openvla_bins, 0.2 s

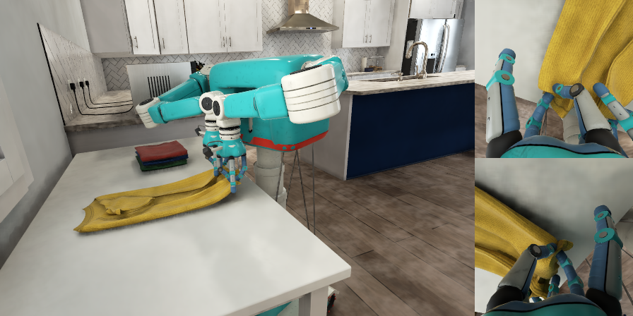R -69 25 921, 4 95 32, 100 -5 2, 0, tips 0 -2 122, 78 0 121, 0 12 121, -85 0 117. L -13 61 804, 6 95 32, -100 7 0, 0, tips 0 6 122, 76 0 122, 0 -8 121, -77 0 121. Base. Camera 374, -6 -95 -32

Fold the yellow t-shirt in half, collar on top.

128 116 124 128 128 128 0 128 128 128 128 128 128 128 128 128 128 128 128 128 116 124 128 128 128 0 128 128 128 128 128 128 128 128 128 130 128 129 128 128 128
